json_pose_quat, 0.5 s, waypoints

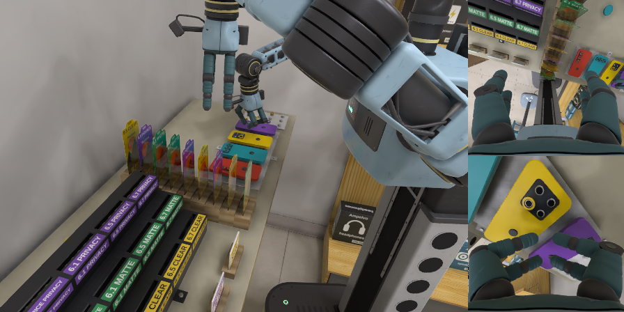R 313 -387 57, -15 -8 -99, 48 -88 0, 17, tips 19 -17 110, 19 16 110, -19 14 108, -19 -13 108. L 427 20 337, 0 0 -100, 0 -100 0, 112, tips 19 66 131, 19 -66 131, -19 -66 131, -19 66 131. Base. Camera 417 627 568, -4 -85 -53, -100 1 7
{"right": {"position": [0.313, -0.387, 0.057], "rotation": [0.020, 0.965, 0.249, -0.082], "gripper": 0.017, "thumb": [0.019, -0.017, 0.110], "index": [0.019, 0.016, 0.110], "middle": [-0.019, 0.014, 0.108], "ring": [-0.019, -0.013, 0.108]}, "left": {"position": [0.427, 0.020, 0.337], "rotation": [0.001, -1.000, 0.000, 0.001], "gripper": 0.112, "thumb": [0.019, 0.066, 0.131], "index": [0.019, -0.066, 0.131], "middle": [-0.019, -0.066, 0.131], "ring": [-0.019, 0.066, 0.131]}, "base": [0.000, 0.000, 0.000]}

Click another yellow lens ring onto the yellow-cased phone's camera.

{"right": {"position": [0.209, -0.580, 0.054], "rotation": [0.021, 0.965, 0.249, -0.083], "gripper": 0.018, "thumb": [0.019, -0.018, 0.110], "middle": [-0.019, 0.017, 0.109], "ring": [-0.019, -0.017, 0.109]}, "left": {"position": [0.428, 0.020, 0.336]}, "base": [0.000, 0.000, 0.001]}
